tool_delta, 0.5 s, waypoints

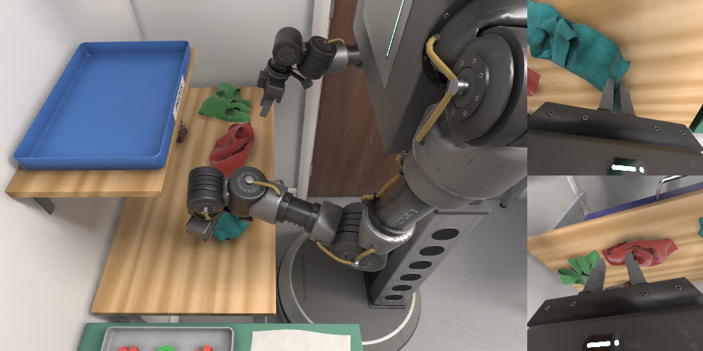R -15 686 787, -30 95 1, -2 0 -100, 36. L -149 746 418, -12 98 15, -43 8 -90, 7. Base. Camera 1557, -2 79 61, 100 2 0

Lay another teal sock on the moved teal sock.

R500500500 L506449457473498522501 B500500500
